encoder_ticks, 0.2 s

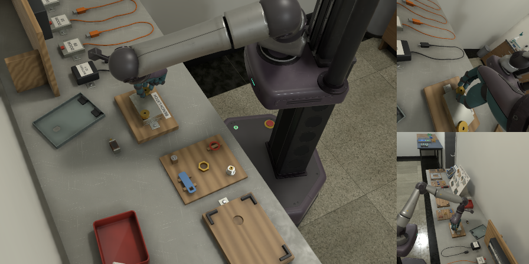R joints -60 49 -56 79 11 94 128, 483 137 62, 1 -1 -100, -54 -84 0, 17, tips 15 30 124, 24 61 125, 6 62 125, -10 43 56, -22 42 51. Torso joints 590. Base. Camera 526 983 1013, -14 -58 -80, -99 16 6
1365,2609,1415,2948,2168,3122,3509,17,15,30,124,24,61,125,6,62,125,-10,43,56,-22,42,51,590,0,0,2048

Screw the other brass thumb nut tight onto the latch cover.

1445,2652,1406,2878,2299,3255,3686,2,16,34,123,24,60,125,6,60,125,-10,43,56,-21,41,52,591,0,0,2048
